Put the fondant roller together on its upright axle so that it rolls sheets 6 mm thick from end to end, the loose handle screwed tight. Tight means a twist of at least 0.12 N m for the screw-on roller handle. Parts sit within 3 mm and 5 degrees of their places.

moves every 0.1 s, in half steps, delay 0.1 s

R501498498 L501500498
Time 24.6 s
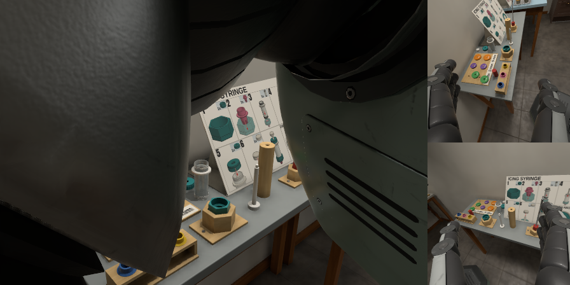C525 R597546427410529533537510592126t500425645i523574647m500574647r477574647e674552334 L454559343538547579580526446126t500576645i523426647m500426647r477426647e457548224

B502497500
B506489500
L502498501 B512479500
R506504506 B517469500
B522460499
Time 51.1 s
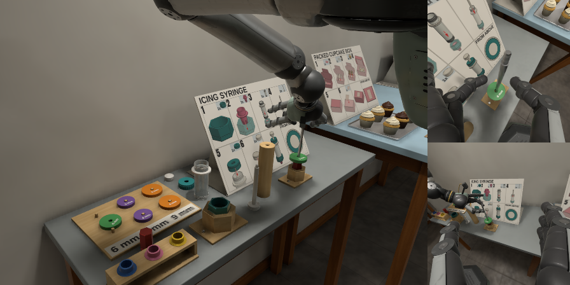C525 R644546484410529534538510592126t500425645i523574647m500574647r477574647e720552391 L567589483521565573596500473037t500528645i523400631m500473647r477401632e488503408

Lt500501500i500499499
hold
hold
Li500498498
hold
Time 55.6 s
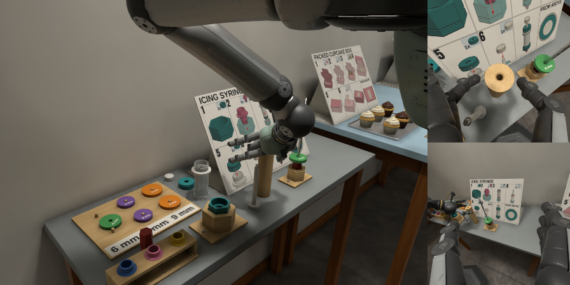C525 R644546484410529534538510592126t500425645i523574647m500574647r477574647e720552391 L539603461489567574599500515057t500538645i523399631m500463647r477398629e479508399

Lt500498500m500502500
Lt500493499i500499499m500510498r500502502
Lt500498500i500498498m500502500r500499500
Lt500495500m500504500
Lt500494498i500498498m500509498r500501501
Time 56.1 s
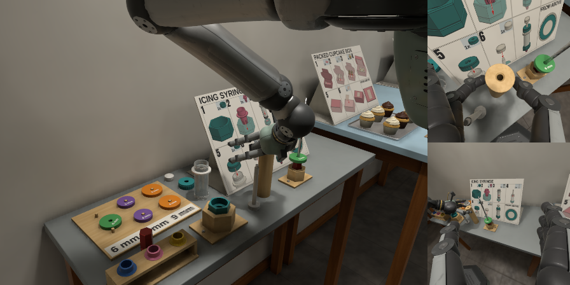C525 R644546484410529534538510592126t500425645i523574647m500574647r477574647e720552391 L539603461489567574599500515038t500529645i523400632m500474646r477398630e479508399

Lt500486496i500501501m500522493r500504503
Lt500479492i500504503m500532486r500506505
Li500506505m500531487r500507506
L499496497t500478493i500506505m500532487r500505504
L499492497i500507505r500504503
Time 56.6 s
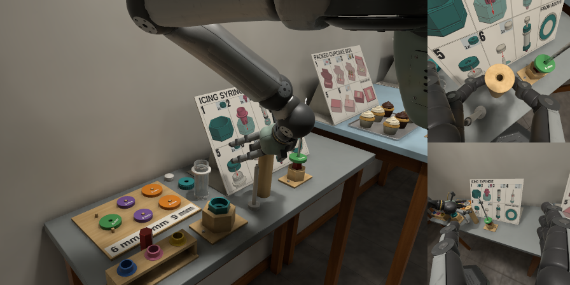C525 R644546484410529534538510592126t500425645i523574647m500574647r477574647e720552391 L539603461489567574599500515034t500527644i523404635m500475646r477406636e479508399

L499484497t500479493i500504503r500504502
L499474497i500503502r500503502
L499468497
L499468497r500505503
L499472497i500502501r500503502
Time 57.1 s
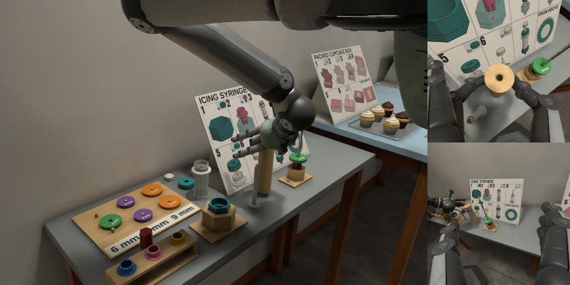C525 R644546484410529534538510592126t500425645i523574647m500574647r477574647e720552391 L539598461489567574599500514034t500527644i523411640m500475646r477411640e477507397

L499482497
L499490496i500502501r500502501
L501494498i500503502r500501500
hold
L499498497r500502501
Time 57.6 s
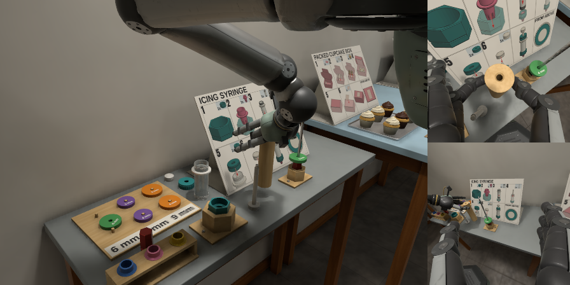C525 R644546484410529534538510592126t500425645i523574647m500574647r477574647e720552391 L539594461489567574599500515034t500527644i523414642m500475646r477415642e476507395

Lr500504502
L499494497500502500500i500499499
L502484501500504500500
L505468506500506500500i500500499r500503501
L507450511500508500500i500502501
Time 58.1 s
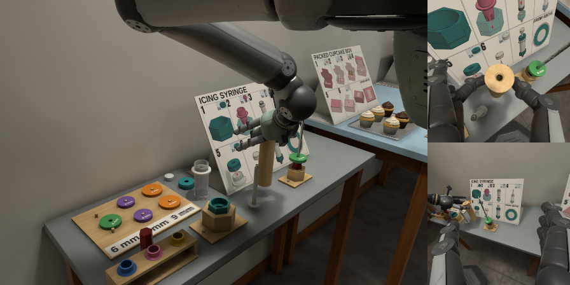C525 R644546484410529534538510592126t500425645i523574647m500574647r477574647e720552391 L539593462490567574599500513034t500527644i523415642m500475646r477419644e475506395

L510430514500512500500i500504502r500503501
L515412519500516500500i500505502
L516404524500518500500
L518400524500518500500
L518398524500518500500i500502501m500532486
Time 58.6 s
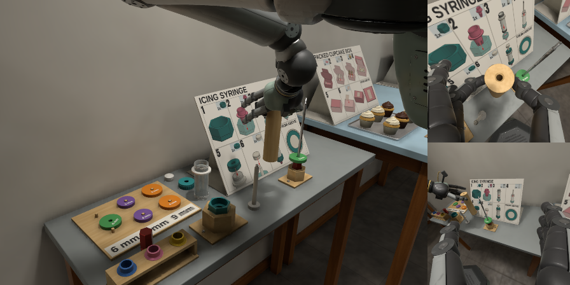C525 R644546484410529534538510592126t500425645i523574647m500574647r477574647e720552391 L542576466498567574600500502034t500527644i523420644m500475646r477422645e474496393

L516398524500518500500e501432490
L516400524500518500500
L516400524500518500500
L519404527500518500500
L520410531500516500500
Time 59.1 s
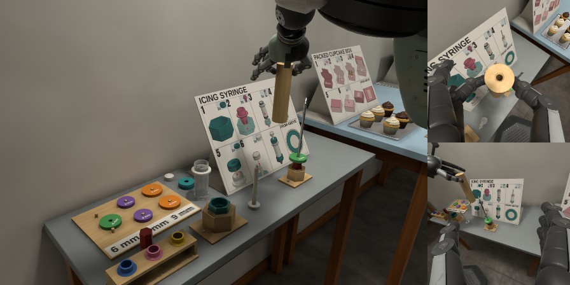C525 R644546484410529534538510592126t500425645i523574647m500574647r477574647e720552391 L548547474512567573599500484034t500527644i523422645m500475646r477422645e474479390

L525430535501514498500
L531456541501510498500
L530480539500506500500
L521494527500504500500
L510500514
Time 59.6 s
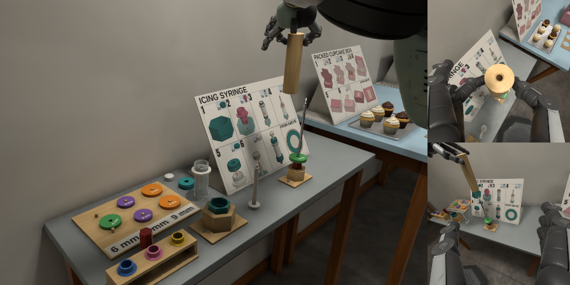C525 R644546484410529534538510592126t500425645i523574647m500574647r477574647e720552391 L555532483520567571596500473034t500527644i523422645m500475646r477422645e479473394

hold
hold
hold
hold
L510498495
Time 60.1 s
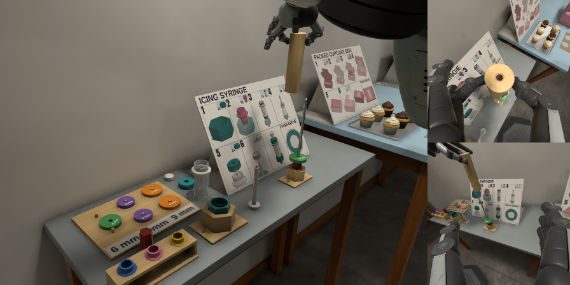C525 R644546484410529534538510592126t500425645i523574647m500574647r477574647e720552391 L557532487521567571596500472034t500527644i523422645m500475646r477422645e480473395

L522498490
L538498485501500503500e527484521
L545500483e537482528
L538506485
L523516488
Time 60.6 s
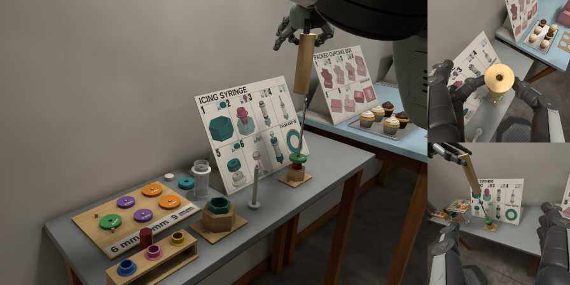C525 R644546484410529534538510592126t500425645i523574647m500574647r477574647e720552391 L564532485520567571596501472034t500527644i523422645m500475646r477422645e485470399

L507526492
L499528496500500500500
L497528497
L499532496
L499542496
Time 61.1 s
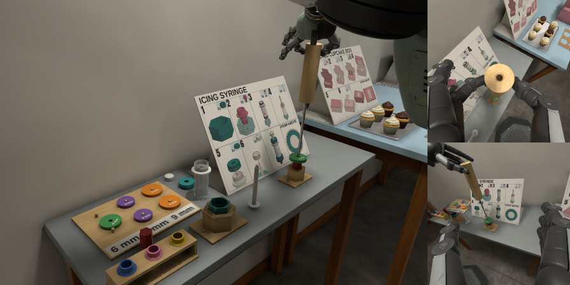C525 R644546484410529534538510592126t500425645i523574647m500574647r477574647e720552391 L567539484520567571596501472034t500527644i523422645m500475646r477422645e486474402

L501554496
L499570497
L499582496
L497588495
L499588496e501554509
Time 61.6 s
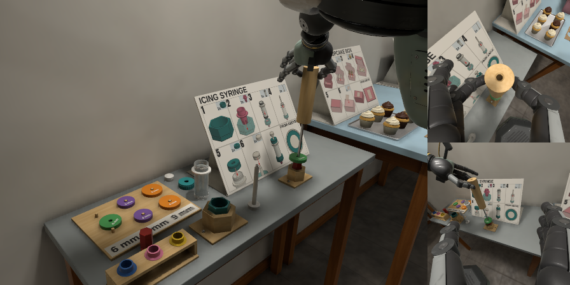C525 R644546484410529534538510592126t500425645i523574647m500574647r477574647e720552391 L568554484520568571596501472034t500527644i523422645m500475646r477422645e486485405

L499586496
L499578496
L499564496
L499544496
L497528495
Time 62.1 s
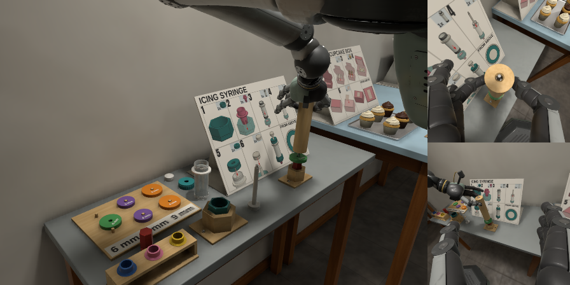C525 R644546484410529534538510592126t500425645i523574647m500574647r477574647e720552391 L568579484520568571596501472034t500527644i523422645m500475646r477422645e487499407

L499520496
L499510497
hold
hold
hold
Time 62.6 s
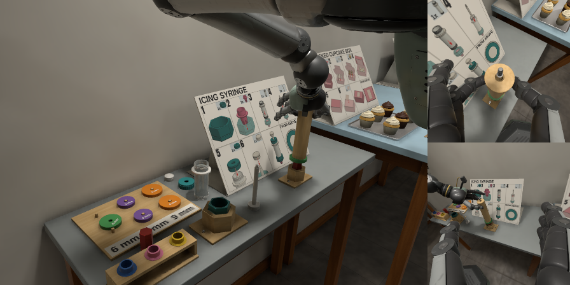C525 R644546484410529534538510592126t500425645i523574647m500574647r477574647e720552391 L568582484520567572596501472034t500527644i523422645m500475646r477422645e487502407

L497506497498502499500t500484495m500525491
Lt500495499m500509498
L497506495497502501500t500501500m500500501
Lm500499500
L499504497500502500500t500501500
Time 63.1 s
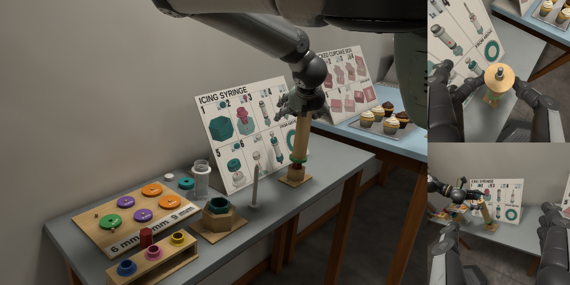C525 R644546484410529534538510592126t500425645i523574647m500574647r477574647e720552391 L568583484521567571596501471037t500528645i523422645m500473646r477422645e486502407

Lt500501500m500500499
Lt500503500m500498500
Lt500507500i500492496m500494500r500492496
Lt500510500i500486492m500490500r500484491
L499496496t500510500i500486492m500490500r500483490
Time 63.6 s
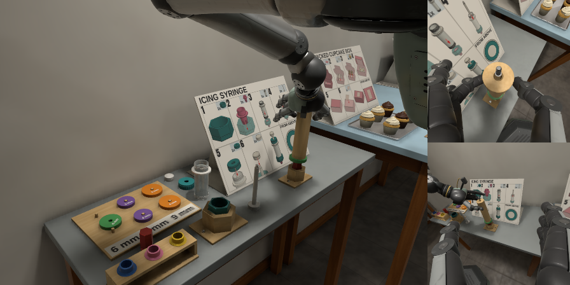C525 R644546484410529534538510592126t500425645i523574647m500574647r477574647e720552391 L567584484521567571596501470046t500532645i523419643m500469646r477418643e486502406

L497494489500498500500i500487491r500485490
L493490477500494500500i500489492m500497500r500490492
L482486457500492500500i500491494r500494495
L470486440498492499500i500494496r500496497
L448492431498488499500i500497497
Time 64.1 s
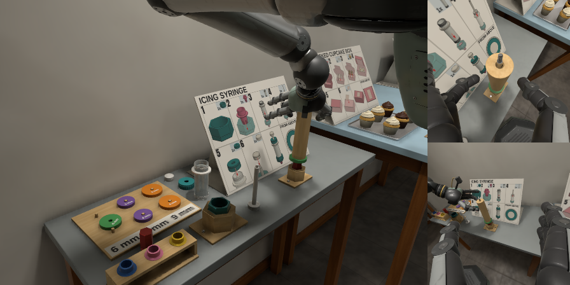C525 R644546484410529534538510592126t500425645i523574647m500574647r477574647e720552391 L565582477518568571597501475062t500540645i523400631m500461646r477399631e484501405

L430500430496482499500
L416512440496476499500i500499499
L410522453496474499500i500496496
L406528458494474498500i500496496
L404530459494474498500i500496496e461506437
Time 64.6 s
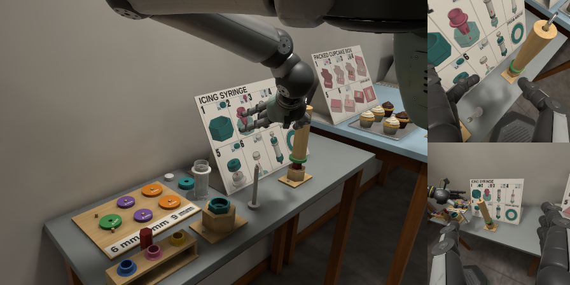C525 R644546484410529534538510592126t500425645i523574647m500574647r477574647e720552391 L544585462505570571600499494062t500541645i523400632m500461646r477397629e472501391

L403530461496474499500i500498498e463504436
L405528462496474499500
L405528462494474498500
L405530462494474498500
L405530462496474499500
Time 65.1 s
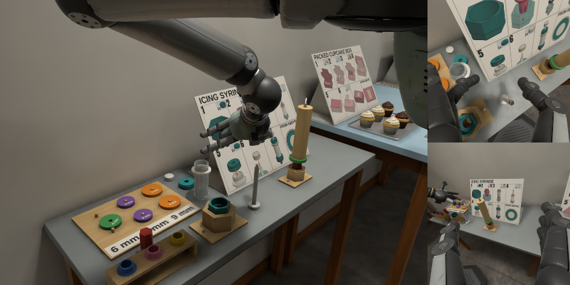C525 R644546484410529534538510592126t500425645i523574647m500574647r477574647e720551391 L518593451490574567598497518062t500541645i523401633m500461646r477397629e462503373

L405528462496474499500i500498498
L405528462496474499500e484500443
L405528462496474499500e489500446
L405528462494474498500i500495496e492500451
L404530464494474498500
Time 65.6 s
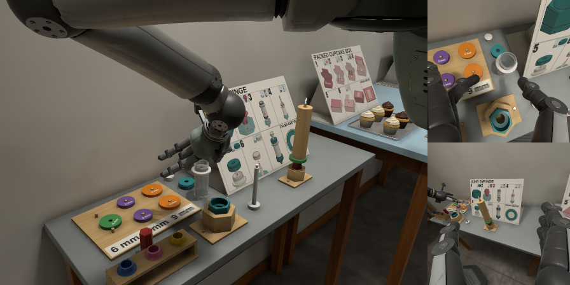C525 R644546484410529534538510592126t500425645i523574647m500574647r477574647e720552391 L492601441475576560591497542062t500541645i523403634m500461646r477397629e457504355

L404530464496474499500i500496496e495514448
L405528462496474499500i500497497
L403528461494472498500i500497497
L406528464494474498500
L405530462496474499500
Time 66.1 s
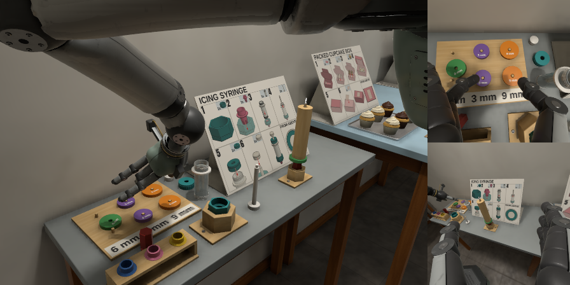C525 R644546484410529534538510592126t500425645i523574647m500574647r477574647e720551391 L465609431463580548578498563062t500541645i523400632m500461646r477397629e456506343

L406528464496474499500
L410532466496474499500i500496496
L420538469496476499500
L441548475496482499500
L465552485496488499500e503516537
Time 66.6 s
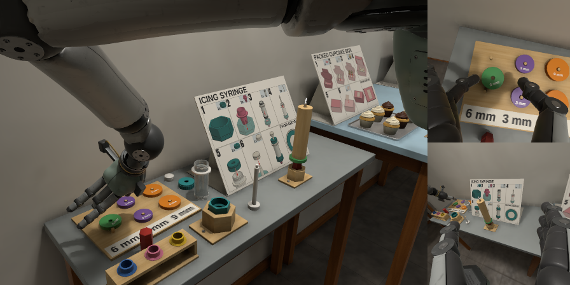C525 R644546484410529534538510592126t500425645i523574647m500574647r477574647e720552391 L441619422455582536561499579062t500541645i523400631m500461646r477397629e456508339

L485544493498492499500
L496526499
L503512497
L501502496
hold
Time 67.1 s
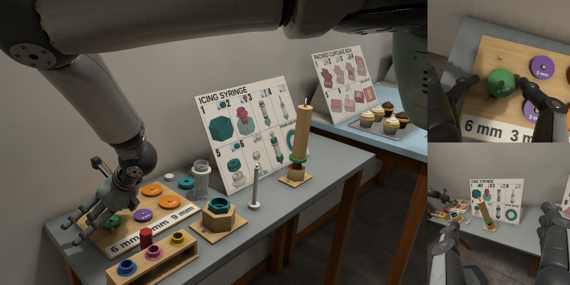C525 R644546484410529534538510592126t500425645i523574647m500574647r477574647e720552391 L438628421454583533557499582062t500541645i523400631m500461646r477397629e457511345

hold
hold
hold
L502498501
hold
hold
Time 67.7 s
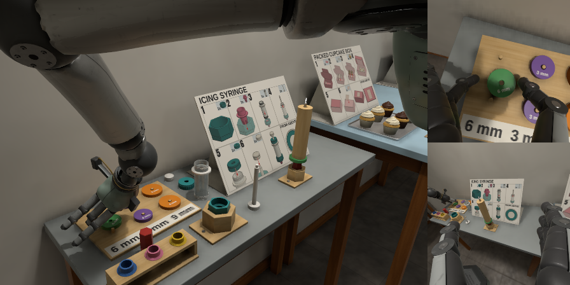C525 R644546484410529534538510592126t500425645i523574647m500574647r477574647e720552391 L438628421454583533557499582062t500541645i523400631m500461646r477397629e457511345

hold
L506502502499498502500
L510508503
L510514503501500503500
L508518502
L504518499
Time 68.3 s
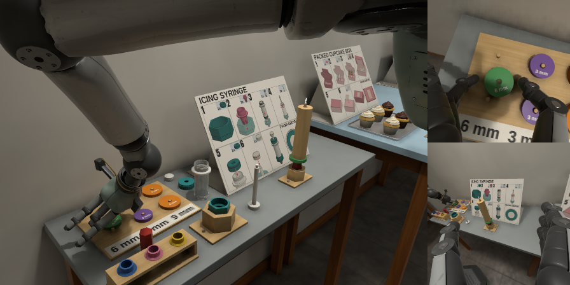C525 R644546484410529534538510592126t500425645i523574647m500574647r477574647e720552391 L439629421453582532557500582062t500541645i523400631m500461646r477397629e457513348

L503512499500498500500
L501506498
hold
hold
hold
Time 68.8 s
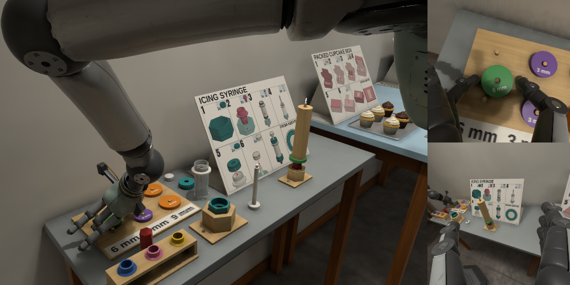C525 R644546484410529534538510592126t500425645i523574647m500574647r477574647e720552391 L440632422452582533556500583062t500540645i523400631m500461646r477397629e458514350

Lt500499501i500497498m500502501
L499502497t500495500m500505500
Lt500492500m500509500
L499502497t500493500m500507500
L499498496t500495500i500501501m500506500r500501501
L500492494t500491499i500506505m500511498r500504503
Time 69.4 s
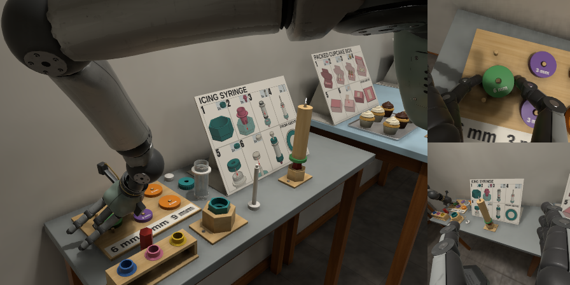C525 R644546484410529534538510592126t500425645i523574647m500574647r477574647e720552391 L440632422452582533556500583052t500537645i523398629m500466647r477397629e458514350

L499482496t500489498m500515497r500506505
L499472497i500506505r500506505
L501470498t500489498i500506505m500515497r500506505
L500470500i500507505r500506505
L500478500t500489498i500507505r500507505
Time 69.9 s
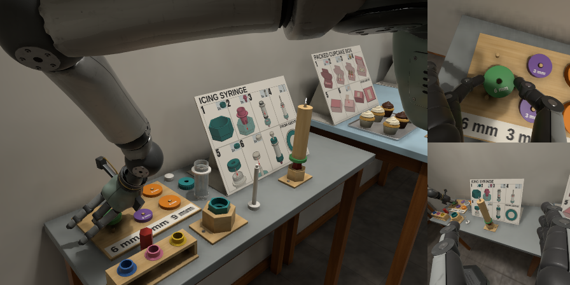C525 R644546484410529534538510592126t500425645i523574647m500574647r477574647e720552391 L440627422452582532556500583047t500534645i523405635m500469646r477404635e457512347

L500486500
Li500505503
L501496498r500503502
hold
Li500503502r500503501
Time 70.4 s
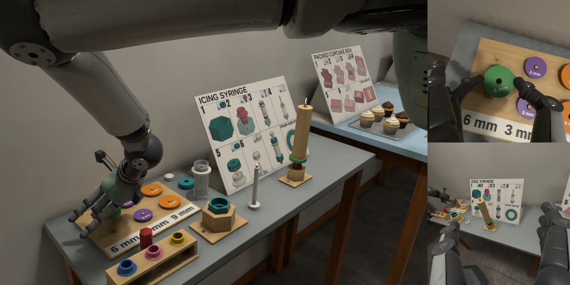C525 R644546484410529534538510592126t500425645i523574647m500574647r477574647e720552391 L440624422452582532556500583047t500533645i523414641m500469646r477412641e456510345

L503498499
L508494502500504500500r500502501
L518488508500506500500r500505502
L536480513500510500500i500499499r500505503
L552470522500516500500
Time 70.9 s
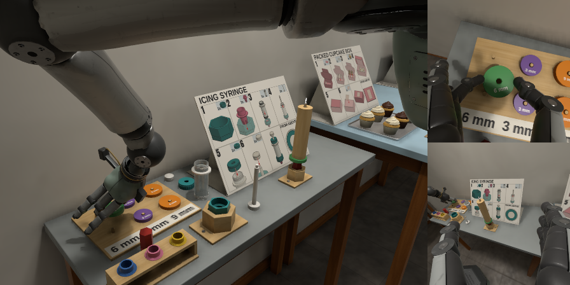C525 R644546484410529534538510592126t500425645i523574647m500574647r477574647e720552391 L442623423453582533559500581047t500533645i523416643m500469647r477417643e456510345

L566460529500522500500i500500499r500504502
L577452535502526501500i500502501r500502500
L583452536500528500500i500504502e499484516
L584450539500528500500i500504502r500501500e500480527
L584450541500528500500
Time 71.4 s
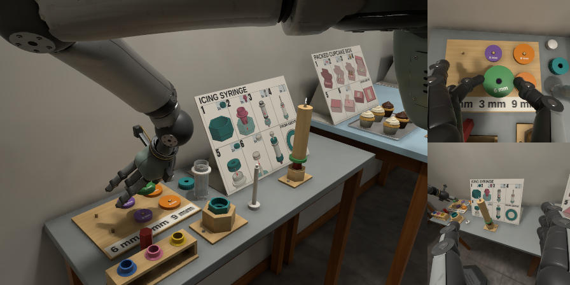C525 R644546484410529534538510592126t500425645i523574647m500574647r477574647e720552391 L462611433462582543575500566047t500533645i523418644m500469647r477422644e456507346

L582452538500526500500
L582450538501526498500i500502501
L584450539501528498500
L583452536500528500500
L582450538500528500500
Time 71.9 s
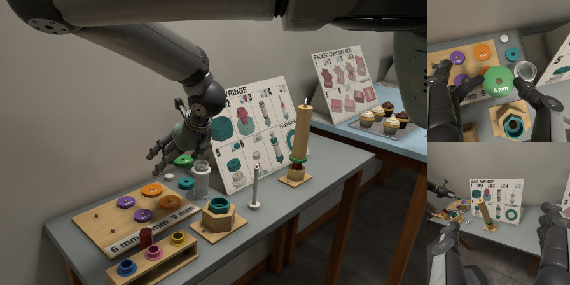C525 R644546484410529534538510592126t500425645i523574647m500574647r477574647e720551391 L485598444475582552590500544047t500533645i523421645m500469647r477422645e457503355

L582450538500526500500e516478557
L582450538500526500500e517476560
L582452538500528500500e518476558
L582450538500528500500e522476557
L580450538498528499500e523474560
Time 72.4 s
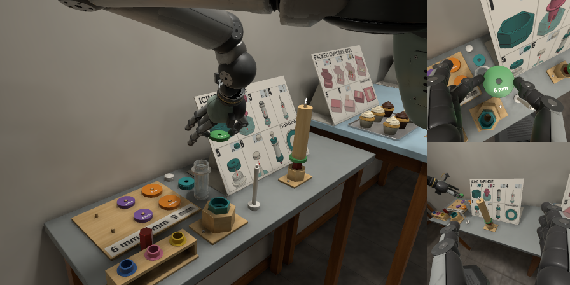C525 R644546484410529534538510592126t500425645i523574647m500574647r477574647e720552391 L506586454487582556597500522047t500533645i523422645m500469647r477422645e461498370

L582450538499528497500e526472556
L582452538501526498500e529472553
L582450538500526500500e533474554
L580450538500528500500e534470551
L582452538500528500500
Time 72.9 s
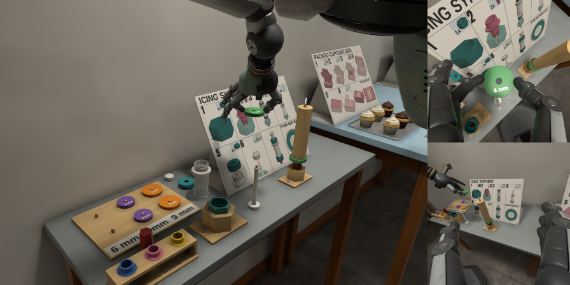C525 R644546484410529534538510592126t500425645i523574647m500574647r477574647e720552391 L531572467503582557600500494047t500533645i523422645m500469647r477422645e468490385

L582454540503526499500
L579462537501524498500
L571476533500518500500
L561490527500512500500
L545496518
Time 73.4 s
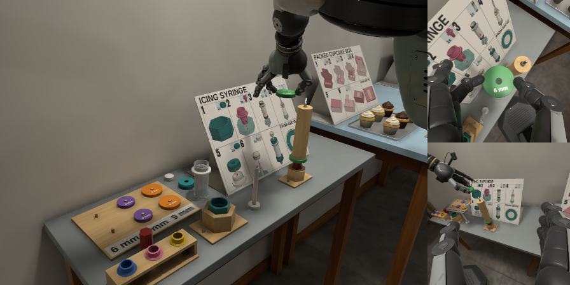C525 R644546484410529534538510592126t500425645i523574647m500574647r477574647e720552391 L552563477515582555596500474047t500533645i523422645m500469647r477422645e479484399

L526498510
L510500503503502499500
hold
hold
hold
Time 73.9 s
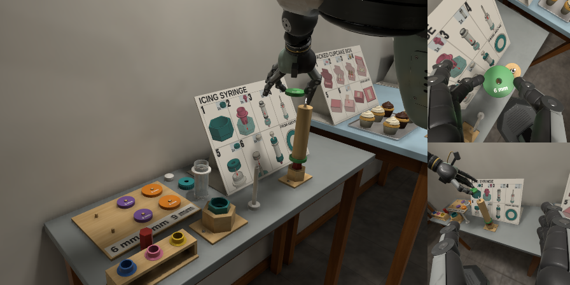C525 R644546484410529534538510592126t500425645i523574647m500574647r477574647e720552391 L558563480517582555596500471047t500533645i523422645m500469647r477422645e484485403

hold
hold
L508498500
L520498504
L536498511
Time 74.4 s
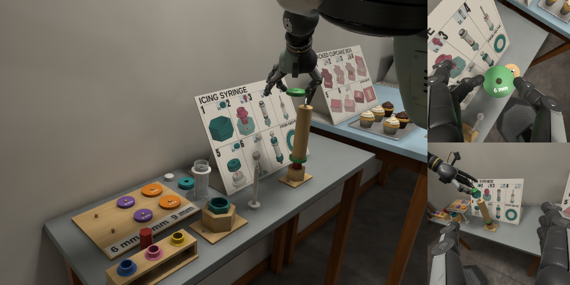C525 R644546484410529534538510592126t500425645i523574647m500574647r477574647e720552391 L559563480517582555596500471047t500533645i523422645m500469647r477422645e484485404

L543502516
L534510513
L519516506
L506522500
L499524497
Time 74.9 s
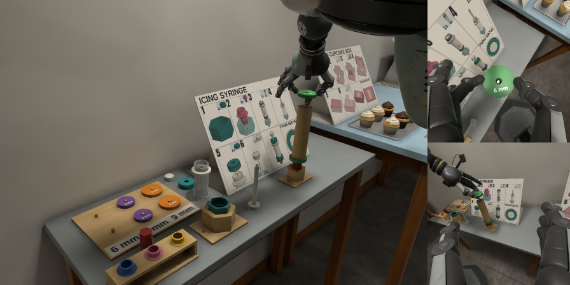C525 R644546484410529534538510592126t500425645i523574647m500574647r477574647e720552391 L567565484517582555596500471047t500533645i523422645m500469647r477422645e492486410

L497524495
L499524496
L501522498
L501518498
L499510496
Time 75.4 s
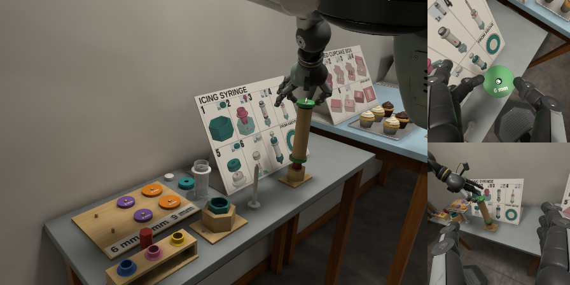C525 R644546484410529534538510592126t500425645i523574647m500574647r477574647e720552391 L567573484517582555596500472047t500533645i523422645m500469647r477422645e492491411

hold
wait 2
Lt500492499m500512498
Lt500497500m500504500
L499500497499502502500t500501500m500499500
hold
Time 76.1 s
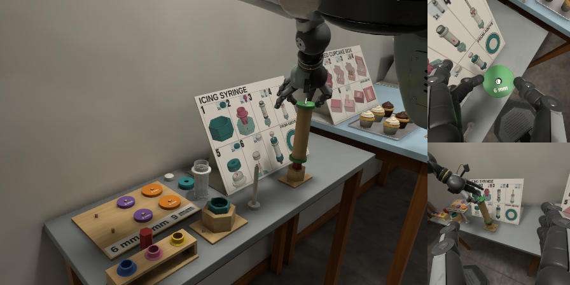C525 R644546484410529534538510592126t500425645i523574647m500574647r477574647e720552391 L567573484517582555596500471048t500534645i523422645m500468647r477422645e492492411

L499500497500502500500t500501500
Lt500501500m500499500
Lt500503500m500497500
Lt500507500i500492496m500494500r500492496
Lt500506500i500486492r500486492
Lt500504500i500483489m500497500r500486492
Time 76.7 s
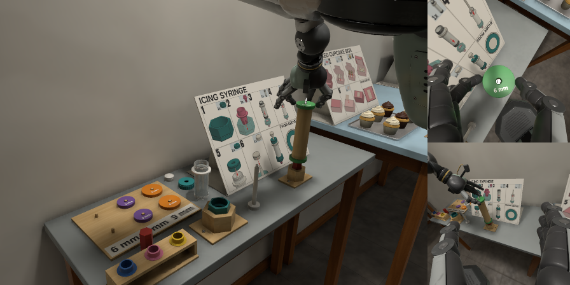C525 R644546484410529534538510592126t500425645i523574647m500574647r477574647e720552391 L567574484517582555595500470056t500537645i523420645m500464647r477421644e492492411

Lt500501500i500485489r500487492
L497496495i500489492r500490493
Li500493495r500491494
L499498497r500494495
Li500499499
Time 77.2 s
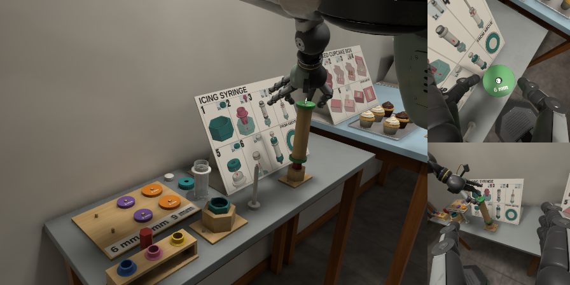C525 R644546484410529534538510592126t500425645i523574647m500574647r477574647e720552391 L567573484517582555595500470061t500540645i523399630m500461647r477402633e492491411

Lr500498498
L499492497
L499482497i500498498
L495466494
L489446488
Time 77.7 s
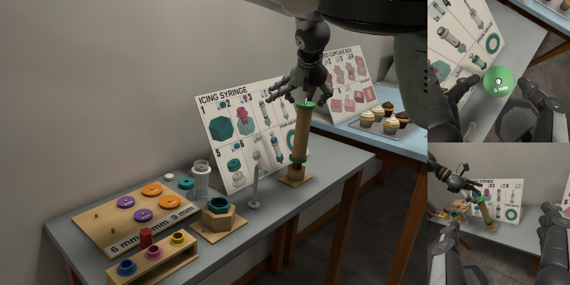C525 R644546484410529534538510592126t500425645i523574647m500574647r477574647e720552391 L567572484517582555595500470061t500540645i523399631m500461647r477398629e492490411

L475440480499494497500e481458479
L459450464495484490500
L440472450489468482500
L427496439482452471500
L418512435476434461500
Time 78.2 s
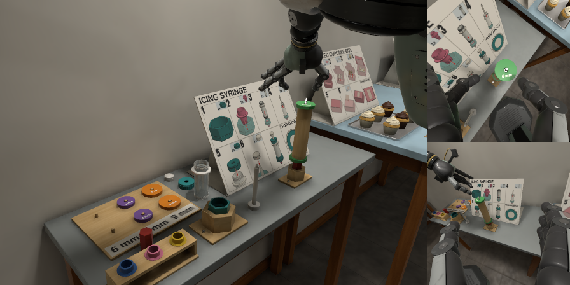C525 R644546484410529534538510592126t500425645i523574647m500574647r477574647e720552391 L559560477516583554598492483061t500541645i523399631m500461647r477398629e484483403

L416520432474420456500
L418520433472412456500
L419520431469408457500e454514433
L418518433468408461500
L416518432467406465500
